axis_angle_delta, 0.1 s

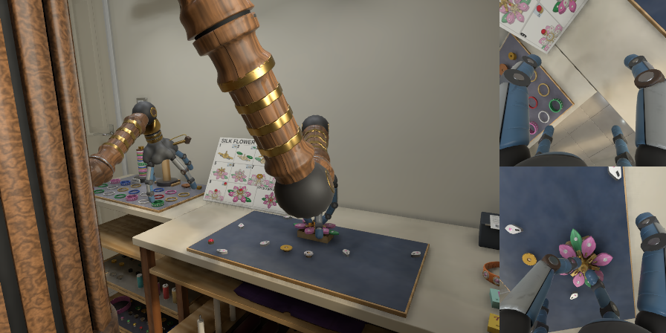R 647 -201 73, 0 0 -100, 48 -88 0, 18, tips 0 -17 179, 126 0 171, 0 21 180, -127 0 172. L 582 354 144, 34 0 -94, 0 -100 0, 195, tips 0 110 179, 110 0 179, 0 -110 179, -110 0 179. Base. Camera -298 -603 470, 81 55 -21, 55 -83 -4

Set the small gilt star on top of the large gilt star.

right position: 0.0 0.1 0.0; rotation: 0.95 0.31 0.05 0.1; gripper: 1.6; index: 0.0 0.0 0.0; ring: 0.0 0.0 0.0
left position: 0.0 0.0 0.0
base: 0.0 0.0 0.0
